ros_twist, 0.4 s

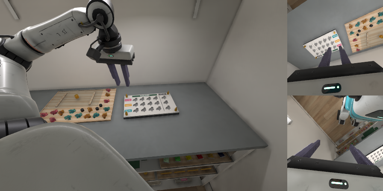R 293 -231 383, 0 0 -100, 0 100 0, 128. L 369 404 227, 23 14 -96, -55 84 -1, 33. Base. Head 43 39. Camera 133 59 484, 57 53 -63, 68 -73 0

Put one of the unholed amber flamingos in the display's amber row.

right_twist: {linear: {x: 0.000, y: 0.000, z: 0.000}, angular: {x: 0.00, y: 0.00, z: 0.00}}
right_gripper: {position: 0.128}
left_twist: {linear: {x: -0.120, y: 0.190, z: -0.106}, angular: {x: 0.12, y: -0.14, z: 0.37}}
left_gripper: {position: 0.033}
cmd_vel: {linear: {x: 0.000, y: 0.000}, angular: {z: 0.000}}
head: {pan: 0.00, tilt: 0.00}
